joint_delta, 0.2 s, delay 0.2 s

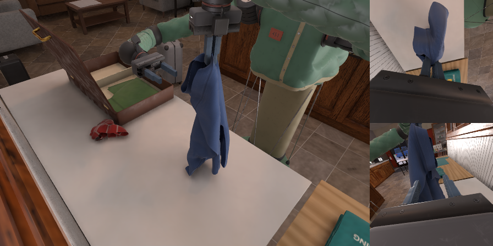R joints 55 52 -51 109 144 -45 -66, 738 -112 358, 0 100 -4, 100 0 0, 55. L joints 105 33 -81 103 106 -103 -46, 721 52 472, 1 0 -100, -88 48 -1, 6. Torso joints 684. Base. Camera 1146 394 736, -52 -53 -67, -72 69 1

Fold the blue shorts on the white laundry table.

R501508499520498512510498 L505499497495503500359501 B500500500
